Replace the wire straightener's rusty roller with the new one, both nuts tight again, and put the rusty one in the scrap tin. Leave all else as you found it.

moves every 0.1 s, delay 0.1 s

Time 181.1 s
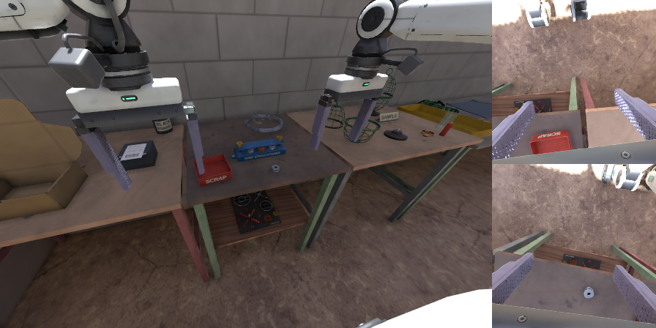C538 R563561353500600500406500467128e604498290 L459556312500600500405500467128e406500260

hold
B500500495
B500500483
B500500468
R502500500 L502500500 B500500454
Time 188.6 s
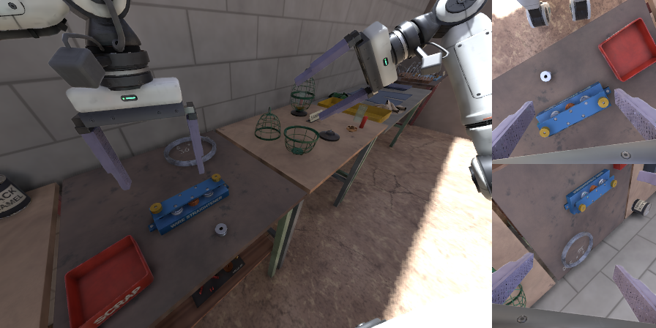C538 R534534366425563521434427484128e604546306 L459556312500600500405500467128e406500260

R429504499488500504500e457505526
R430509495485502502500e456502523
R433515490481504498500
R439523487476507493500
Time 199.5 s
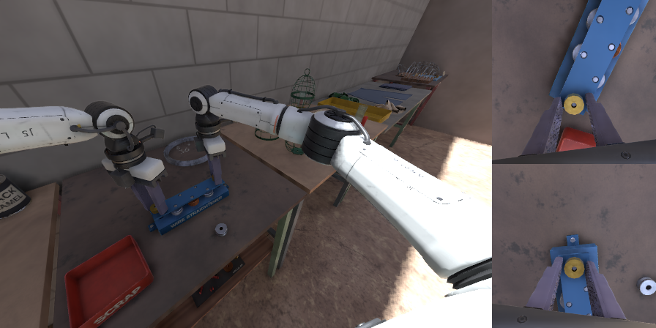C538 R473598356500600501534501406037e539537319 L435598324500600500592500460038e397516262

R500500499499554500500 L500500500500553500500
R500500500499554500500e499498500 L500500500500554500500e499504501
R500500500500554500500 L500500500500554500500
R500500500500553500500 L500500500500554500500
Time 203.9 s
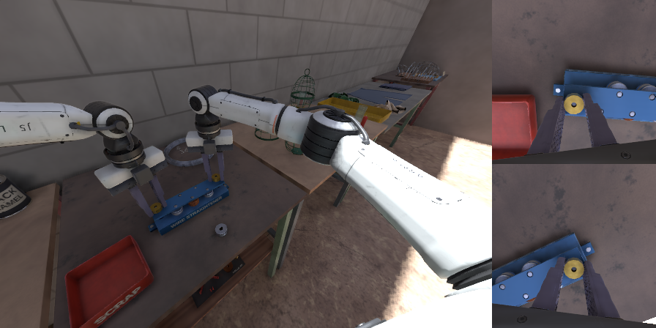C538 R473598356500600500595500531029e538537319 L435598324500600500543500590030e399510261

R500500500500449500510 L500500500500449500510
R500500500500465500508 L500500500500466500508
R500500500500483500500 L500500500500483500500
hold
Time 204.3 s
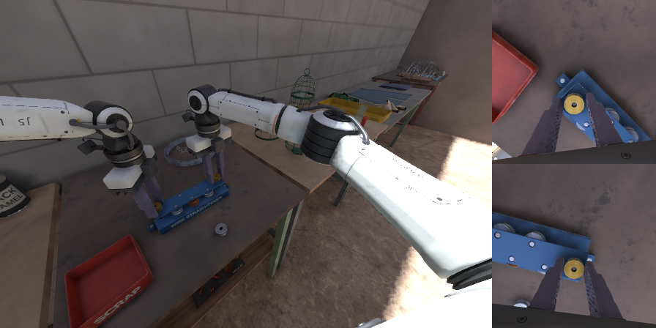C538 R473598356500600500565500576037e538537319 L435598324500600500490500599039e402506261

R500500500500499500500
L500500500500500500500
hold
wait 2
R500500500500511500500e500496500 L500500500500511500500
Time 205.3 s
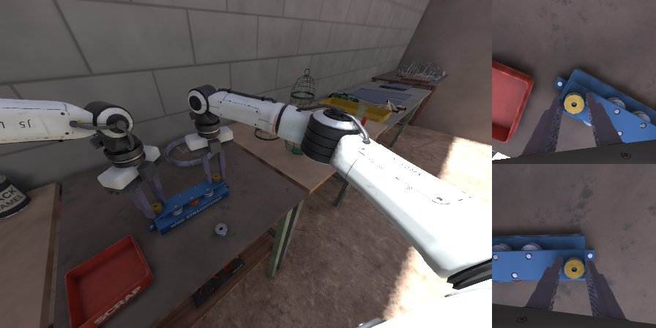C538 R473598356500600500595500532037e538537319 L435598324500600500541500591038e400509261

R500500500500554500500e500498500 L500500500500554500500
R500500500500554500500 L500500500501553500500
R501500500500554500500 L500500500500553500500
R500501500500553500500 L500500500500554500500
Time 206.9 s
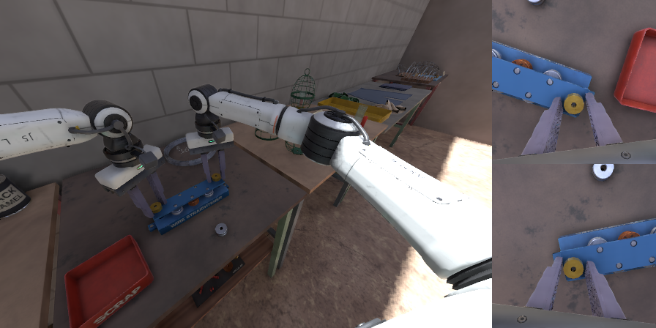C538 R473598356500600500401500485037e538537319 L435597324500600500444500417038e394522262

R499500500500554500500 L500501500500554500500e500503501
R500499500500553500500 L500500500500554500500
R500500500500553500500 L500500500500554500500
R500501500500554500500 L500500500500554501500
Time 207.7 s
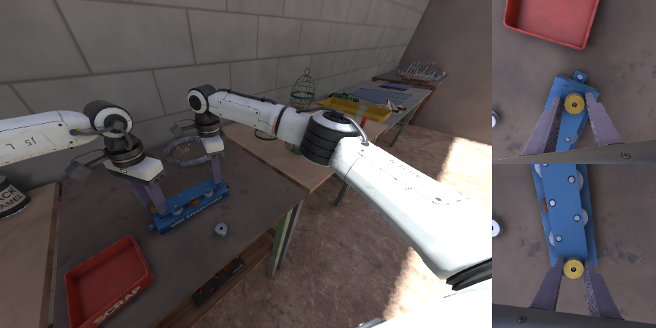C538 R473598356500600500464500593030e538537319 L435597324500600500407500537032e393526262

hold
hold
R500500500500498500500 L500500500500498500500
R500500500500490500500 L500500500500489500500
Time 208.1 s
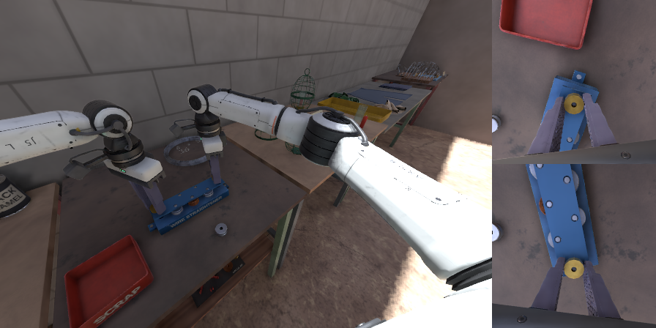C538 R473598356500600500466500594029e538538319 L435597324500600500408500540030e393526262

R500500500500478501500e502496500 L500500500500478500500e501495500
R500499500500463501500 L500500500500464500500
R500499500500452500500 L500499500500452500500
R500499500500448500500 L500499500500447500500
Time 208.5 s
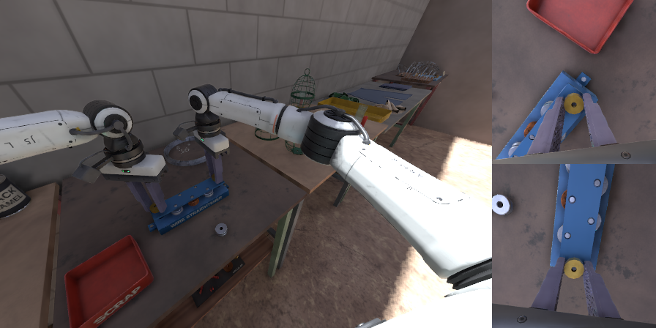C538 R473597356500600500430500571029e538537319 L435597324500600500400500497030e393525262

R500499500500446500500 L500499500500446500500
R500499500500446500500e500497500 L500499500500446500500e502493500
R500499500500446500500 L500499500500447500500
R499498500500446500500 L500499500500447500500
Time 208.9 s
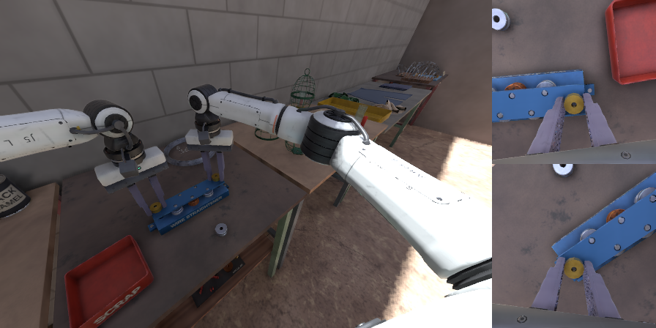C538 R473598356500600500400500496029e538537319 L435598324500600500434500425030e394523262

R499498500500447500500 L500498500500446500500
R499498500500446501500e501497500 L500498500500446500500e502491499
R499498500500446501500 L500498500501446500500
R499498500500446500500 L500498500501446500500
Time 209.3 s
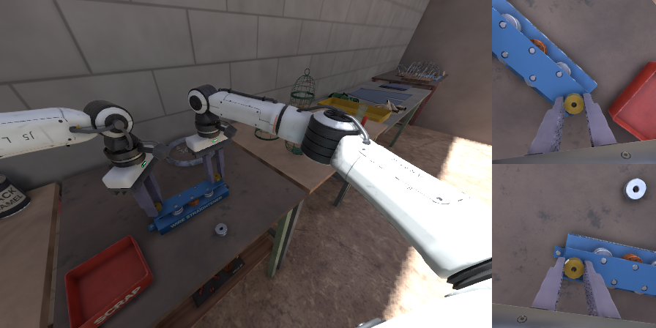C538 R473598356500600500435500424029e538537319 L435598324500600500511500401030e395521262

R499498500500446500500 L500498500500446500500
R499498500500446501500 L500498500500446500500e503491499
R499497500500446501500 L500497500501447500500
R499497500500447500500e501496499 L500497500500447500500
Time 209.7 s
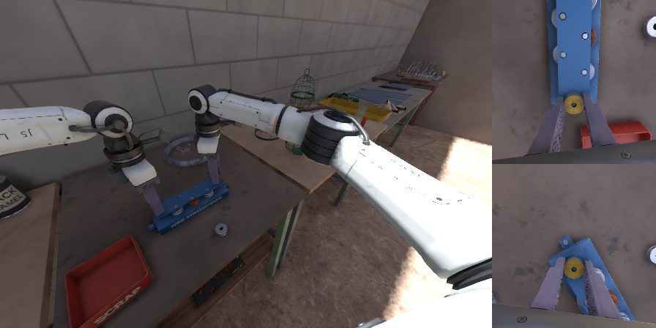C538 R473598356500600500523500403029e538537319 L435598324500600500586500450030e396517261

R499497500500447500500 L500497500500446500500
R499497500499446500500 L500497500501446500500e504489499
R499497500500446500500 L500497500500446500500
R499497500500446501500 L500497500500446500500
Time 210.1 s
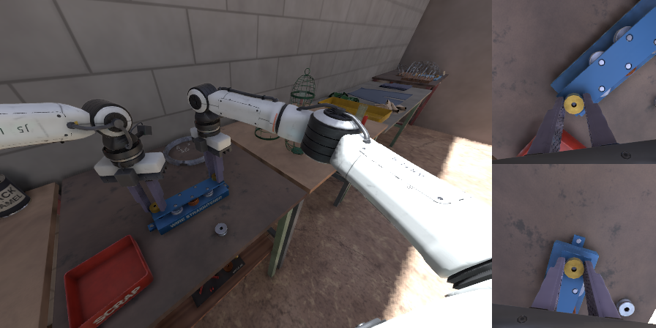C538 R473597356500600500587500451029e538536319 L435597324500600500595500530030e398513261

R499496500500446501500e501496500 L500496500500446500500
R499496500500446501500 L500496500500446501500
R499496500500446501500 L500496500500446501500
R499496500500446501500 L500496500500447500500e507487499
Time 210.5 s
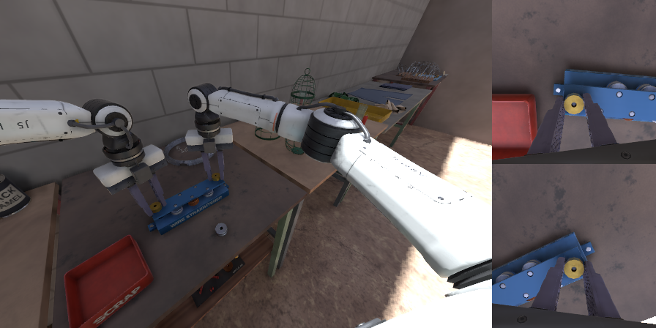C538 R473597356500600500595500531029e538536318 L435597324500600500542500591030e400509261

R500496500500450501500 L500496500500450500500
R500496500500466501500 L500496500500465501500
R500496500500483500500 L500496500500483501500
L500496500500494500500
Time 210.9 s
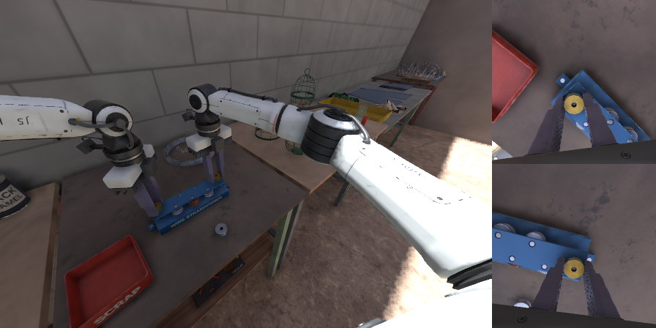C538 R473597356501600500566500575029e538536318 L435597324500600500490500599030e402506261

R500496500500499501500
hold
hold
R500498500501500500510 L500498500500500500510
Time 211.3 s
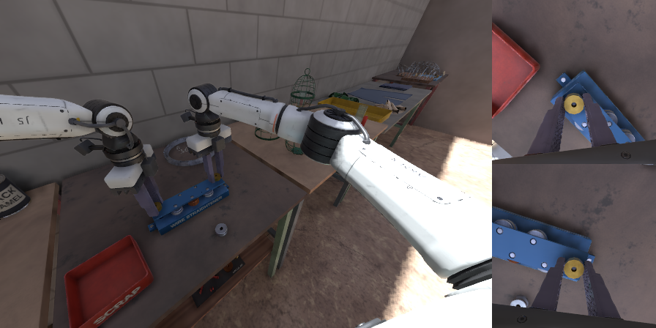C538 R473597356500600499565500576029e538536318 L435597324500600500488500599030e402506261

R500500500501500500508 L500500500500500500508
hold
R500501499500502500500 L500500500500503500500
R500502499500511500500 L500500500500511500500
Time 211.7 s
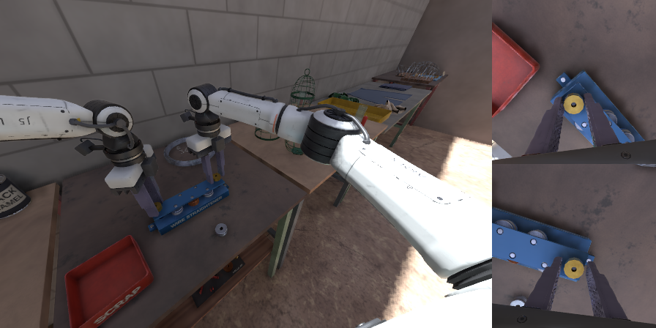C538 R473597356500600500566500575038e538536319 L435597325500600500490500599037e402506261

R501501500500522500500 L500501499500522500500
R501500500500536500500e501498500 L500501499500537500500
R500500500500548500500 L500501499500548500500
R500500500499553500500 L499501499500552501500
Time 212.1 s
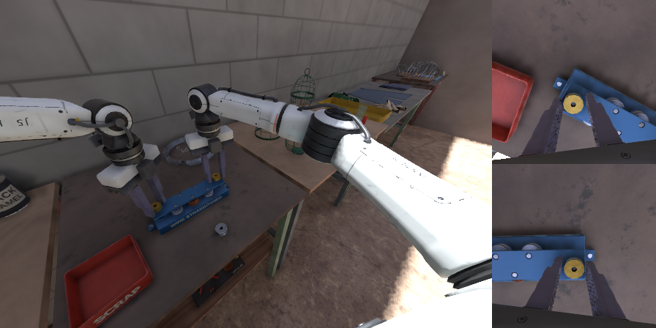C538 R473597356500600501591500542037e538536319 L435597325500600500532500595038e400508261

R500500500499554500500e499499500 L500500499500554501500e496506501
R500500500500554500500 L500500500500554500500
R500500500500554500500 L500500500500554500500
R500501499500553500500 L500501500500554500500
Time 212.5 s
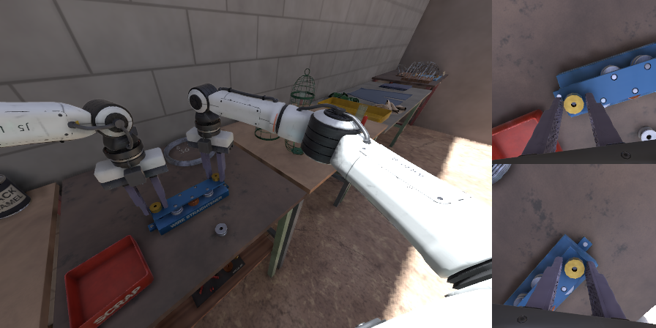C538 R473597356500600500588500452037e538537319 L435597324500600500595500531038e397513261

R500500500500553499500e499498499 L500500500500553500500
R500499500500554499500 L500500500500553500500
R500499500500554500500 L500500500500554500500
R500501500500554500500 L500500500500554500500e499505501
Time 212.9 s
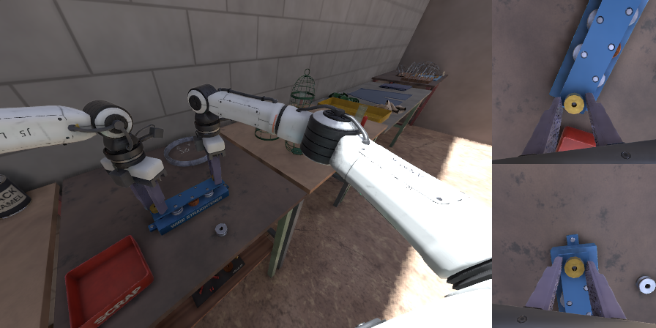C538 R473598356500600500524500403037e538537319 L435598324500600500587500451038e396517262

R500500500500554500500e500498500 L500500500500554500500
R500499500500554500500 L500500500500554500500
R500499500500554500500 L500500500500553500500
R500501500500553500500 L500500500500553500500
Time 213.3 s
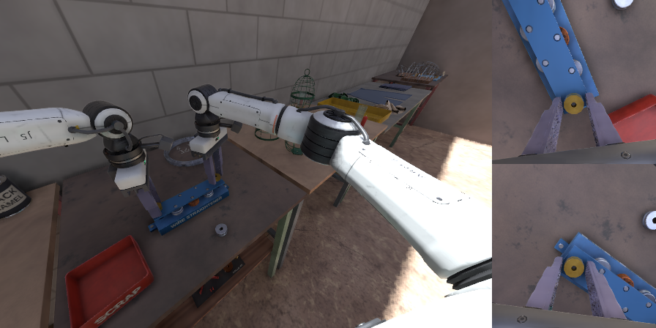C538 R473598356500600500444500417037e538537319 L435598324500600501523500403038e395520262

R500500500500553500500e500498500 L500500500499554500500e499504500
R500500499500554500500 L500500500500554500500
R500499500500554500500 L500500500500554500500
R500500500500554500500 L500500500500554501500
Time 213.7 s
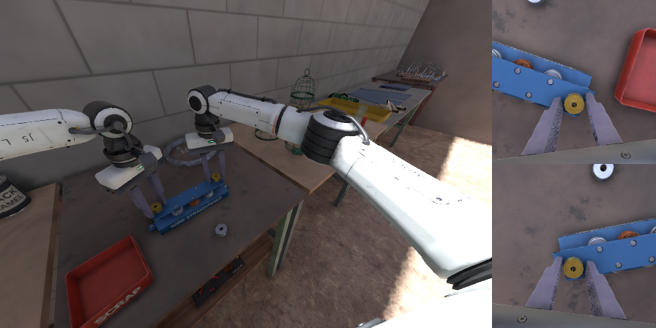C538 R473598356500600500401500485037e538537319 L435598324500600500443500418038e394523262

R500500500500554500500e501499500 L500500500500553501500e500503500
R500500500500553500500 L500500500500553500500
R500500501500553500500 L500499500500554500500
R500500500500554500500 L500500500500554500500
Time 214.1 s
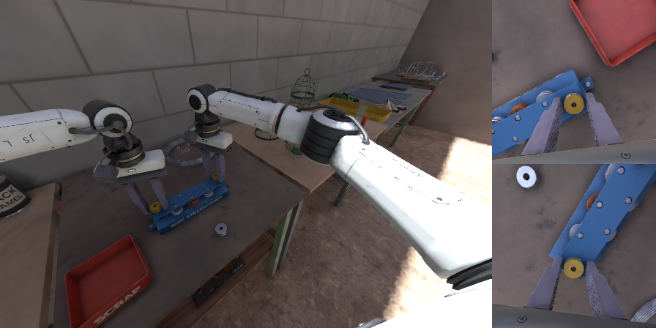C538 R473597356500600500422500563037e538537319 L435597324500600500401500486038e393524262

R500500500500551500482e502499500 L500501500500551500482e499504500
R500500500500534500500 L500500500500534500500
R500500500500517500500 L500500500500516500500
L500500500500506500500
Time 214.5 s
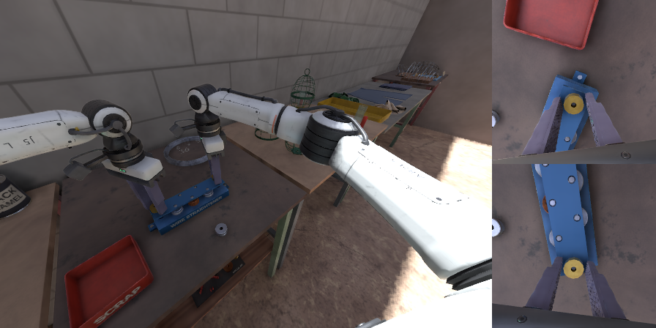C538 R473597356500600500465500594037e537537319 L435597324500600500408500538030e393526262

L500500500
hold
R500500500500499500500 L500500500500498500500
R500500500500490500500 L500500500500490500500
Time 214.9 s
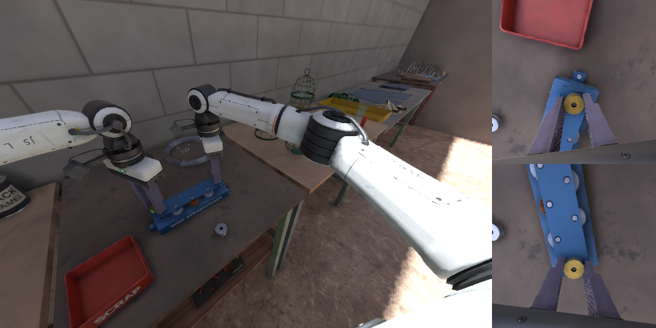C538 R473597356500600500466500594029e538537319 L435597324500600500408500539029e393526262

R500499500500478501500 L500500500500478500500
R500499500500463501500 L500499500500463500500
R500499500500452500500 L500499500500452500500
R500499500500447500500e499496500 L500499500500448500500
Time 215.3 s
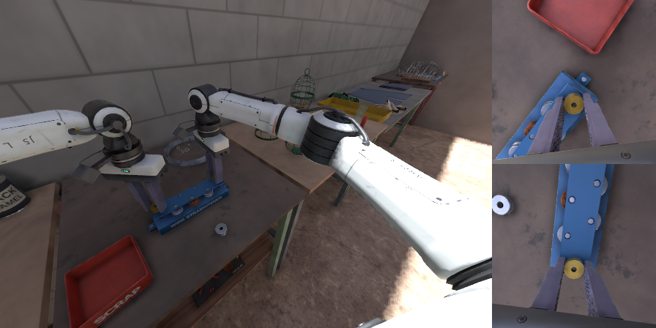C538 R473597356500600500430500571029e538537319 L435597324500600500400500497029e393525262

R500499500500446500500 L500499500500446500500
R500498501500446500500 L500499500500446500500
R500498501500446500500 L500499500500446500500e503493499
R499498501501447501500e500497501 L500498500500446500500
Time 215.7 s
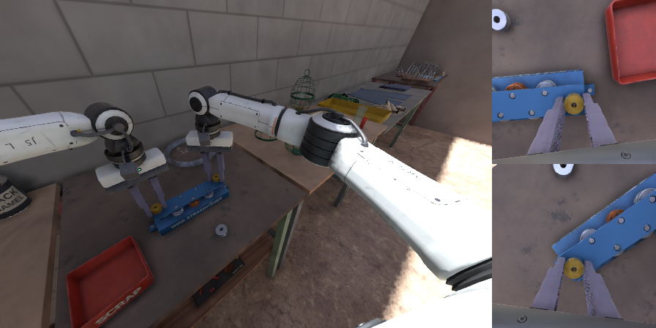C538 R473598356500600499401500486029e538538319 L435598324500600500443500418029e394522262

R499498501500447501500 L500498500500446500500
R499498501500446501500 L500498500500447500500
R499498500501446501500 L500498500500447500500
R499498500500446501500 L500498500500446500500
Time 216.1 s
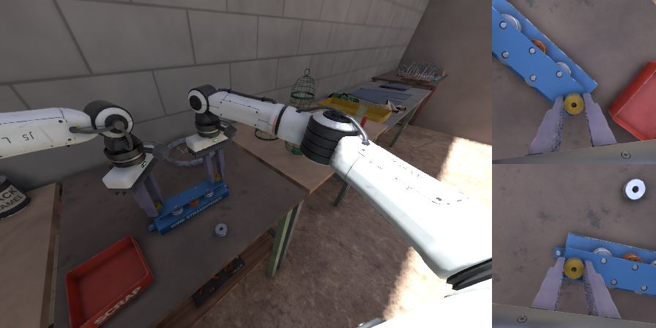C538 R474598356500600500443500418029e538537319 L435598324500600500521500402029e395520262

R499497500500446501500e501496500 L500498500500446500500
R499497500500446501500 L500497500500446500500e503492499
R499497500500446500500 L500497500500446500500
R499497500500446500500 L500497500500446500500
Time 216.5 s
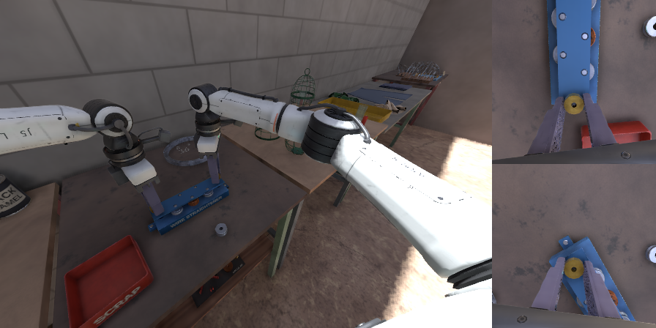C538 R473597356500600500523500403029e538536319 L435597324500600500587500450029e396517261

R499497500500446501500 L500497500500446500500e504489499
R499497500500446501500 L500497500501446500500
R499497500500446501500 L500497500501447500500
R499496500500447500500e499496499 L500496500500447500500
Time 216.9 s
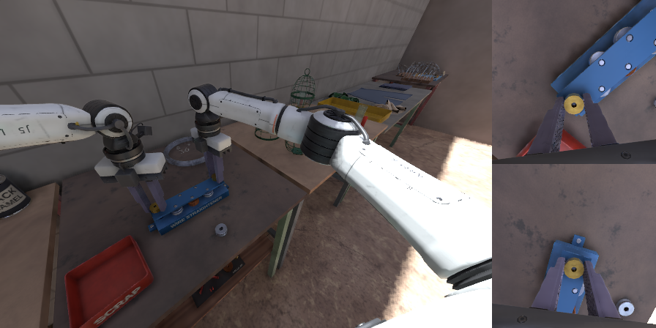C538 R473597356500600500587500451029e538537319 L435597324500600500595500530029e397513261

R499496500500447501500e500496500 L500496500500446500500
R499496500500446501500e500498500 L500496500500446500500
R499496499501446501500e500497501 L500496500500446500500
R499496499501446501500e501497501 L500496500501446500500
